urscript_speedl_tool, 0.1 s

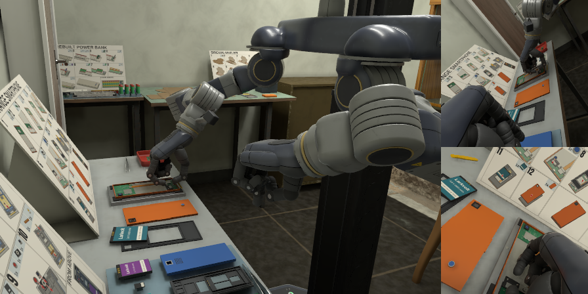R -115 359 811, 6 99 -13, -93 1 -37, 5, tips 18 32 106, 18 62 108, 6 43 73, -10 41 64, -22 40 58. L 66 241 502, -23 94 25, 63 34 -70, 0, tips 21 -44 80, 17 -48 124, 6 -44 75, -10 -40 66, -22 -39 60. Base. Camera 380, 1 30 95, 100 -3 0

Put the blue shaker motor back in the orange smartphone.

speedl(in_tool([0.015, -0.002, -0.007, 0.02, 0.00, -0.09]), a=5) # right
rq_move(242) # right
set_thumb([0.000, 0.000, 0.000]) # right
set_index([0.000, -0.010, -0.005]) # right
set_middle([0.000, 0.000, 0.000]) # right
set_ring([0.000, 0.000, 0.010]) # right
set_little([0.003, -0.006, 0.017]) # right
speedl(in_tool([0.000, 0.000, 0.000, 0.00, 0.00, 0.00]), a=5) # left
rq_move(255) # left
set_thumb([0.000, 0.000, 0.000]) # left
set_index([0.000, 0.000, 0.000]) # left
set_middle([0.000, 0.000, 0.000]) # left
set_ring([0.000, 0.000, 0.000]) # left
set_little([0.000, 0.000, 0.000]) # left
set_base([0.000, 0.000, 0.00])
